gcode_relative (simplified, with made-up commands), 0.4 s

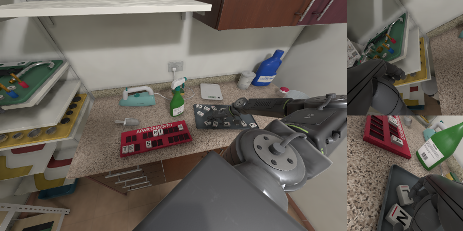R 281 -553 939, 0 0 -100, 90 44 0, 32, tips 12 9 91, 13 70 91, 5 37 62, -8 34 56, -18 33 50. L 546 164 1296, 0 0 -100, -100 0 0, 81, tips 13 10 103, 18 -89 104, 3 -90 105, -11 -90 102, -24 -88 86. Base. Head -41 48. Camera 111 -54 1525, 50 -44 -75, -66 -75 0

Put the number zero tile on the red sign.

T1 G91 G1 X-0.6 Y-4.2 Z-1.9 A0.2 B-0.3 C-1.1 S31.9
